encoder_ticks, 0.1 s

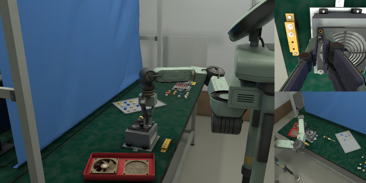R joints 83 103 -77 120 -73 95 -50, 601 -145 153, 0 0 -100, 100 -2 0, 7. Torso joints 605. Base. Camera 240 1002 712, 32 -89 -31, -94 -34 -2
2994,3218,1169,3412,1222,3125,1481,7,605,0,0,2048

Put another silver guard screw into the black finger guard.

2997,3215,1168,3417,1218,3121,1483,6,605,0,0,2048
